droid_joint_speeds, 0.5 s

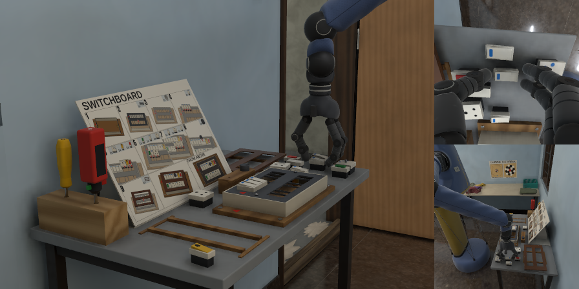R joints 85 64 -121 95 -54 -5 -57, 643 -570 39, 0 0 -100, -100 7 0, 53, tips 0 -38 176, 15 37 178, -15 37 178. Torso joints 815. Camera 136 995 467, 46 -86 -23, -88 -47 -2

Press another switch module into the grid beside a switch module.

[0.00, 0.00, 0.00, 0.00, 0.00, 0.00, 0.00, 0.72, 0.000, 0.013, 0.000, 0.000, -0.013, 0.000, 0.000, -0.014, 0.000, 0.000]
